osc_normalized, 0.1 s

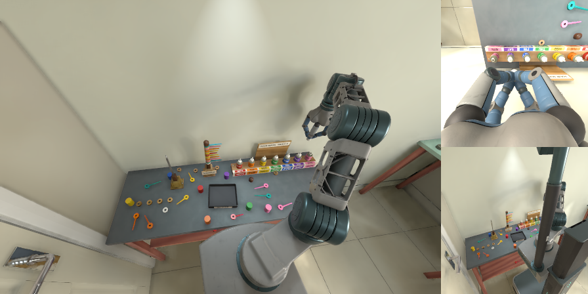R 468 -426 260, 0 0 -100, 78 63 0, 0, tips 0 -8 156, 9 0 157, 0 10 158, -9 0 157. Base. Camera 17 144 788, 66 -16 -73, -23 -97 0

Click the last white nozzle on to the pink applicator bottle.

[0.005, -0.126, -0.045, 0.000, 0.000, 0.000, 1.00, 0.000, 0.000, 0.000, 0.000, 0.000, 0.000, 0.000, 0.000, 0.000, 0.000, 0.000, 0.000, 0.000, 0.000, 0.000]
